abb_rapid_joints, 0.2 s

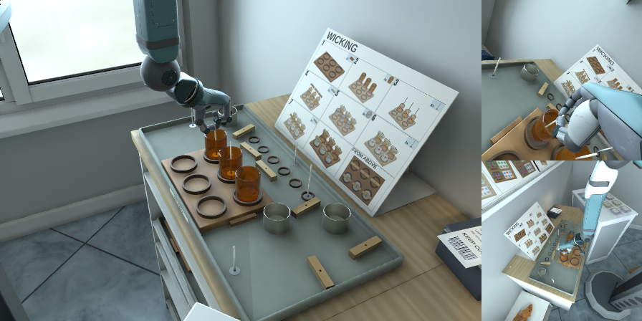R joints -30 75 107 -46 0, 482 261 99, 10 6 -99, 86 49 11, 0, tips 17 37 106, 19 52 107, 7 44 66. Torso joints 936. Camera 426 -598 627, 11 81 -58, 99 -13 0
MoveAbsJ [-29.9,75.4,107.1,-45.9,0.2], vmax, fine, tool0;
g_MoveTo 0.0;
Set_thumb [17.5,36.9,105.7];
Set_index [19.1,52.0,107.3];
Set_middle [6.6,44.5,66.0];
Set_torso [935.7];

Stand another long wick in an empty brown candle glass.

g_MoveTo 3.8;
Set_thumb [17.5,30.9,105.7];
Set_index [18.1,57.1,107.3];
Set_middle [6.5,44.5,65.9];
